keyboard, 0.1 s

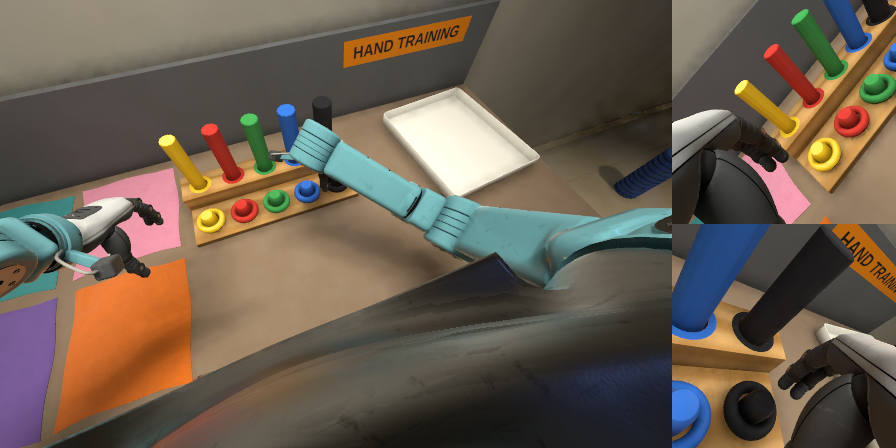R -12 505 423, 0 100 1, 35 -1 94, 70, tips 15 5 124, 21 90 125, 4 90 125. L -319 399 183, 0 100 0, 16 0 -99, 82, tips 15 2 124, 21 -94 126, 4 -96 125. Base. Head -22 61. Camera 1410, 0 87 49, 100 0 0

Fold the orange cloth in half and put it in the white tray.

R> a12 r1 s16 q4 x6 index 0 -2 0 middle 0 -2 0 L> a2 f9 s1 q1 x18 index 0 -1 0 middle 0 -1 0
